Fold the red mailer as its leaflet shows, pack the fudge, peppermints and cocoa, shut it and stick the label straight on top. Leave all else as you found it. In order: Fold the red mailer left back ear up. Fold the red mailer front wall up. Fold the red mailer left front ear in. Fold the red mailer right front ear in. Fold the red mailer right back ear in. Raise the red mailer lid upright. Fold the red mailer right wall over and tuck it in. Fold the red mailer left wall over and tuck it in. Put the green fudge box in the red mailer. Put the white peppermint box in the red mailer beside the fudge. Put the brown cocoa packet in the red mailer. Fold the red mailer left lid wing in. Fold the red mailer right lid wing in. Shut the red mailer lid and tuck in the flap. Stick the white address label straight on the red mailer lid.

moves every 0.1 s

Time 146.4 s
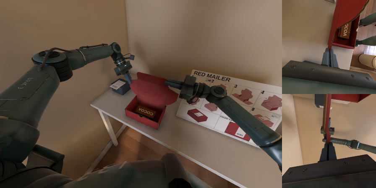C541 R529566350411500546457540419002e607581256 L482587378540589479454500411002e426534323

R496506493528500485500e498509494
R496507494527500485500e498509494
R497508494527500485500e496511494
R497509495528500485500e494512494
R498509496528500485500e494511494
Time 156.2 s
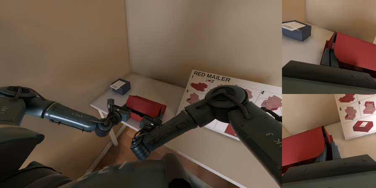C541 R523604329547522586587506451017e557548293 L481604350541523588591495459002e393555304

R499500498500498500500
R493497487499490499500e501490501
R492494477499482499500e504484501
R503494472500480500500e512483500
R517495474498481500540e527482498
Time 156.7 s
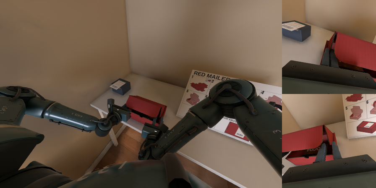C541 R522602320527523594596505471020e560542294 L481604350542523588591495458002e393555304

R521493482491480496540e537469494
R518491490485479491540e550459488
R511489496481480489540e559460479
R506489499479480488540e560464470
R504489500478480487532e555467464
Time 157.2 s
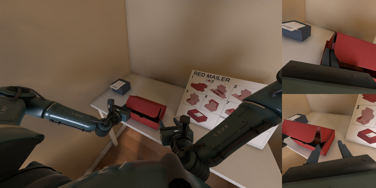C541 R530598314497548588599488511061e587524284 L481604350542523588591495458002e393555303

R503488499478480487500e545466462
R503487498478479487500e525456463
R504488498478480488500e509454468
R503488500480481490500e499460475
R502490501482483491500e489465483
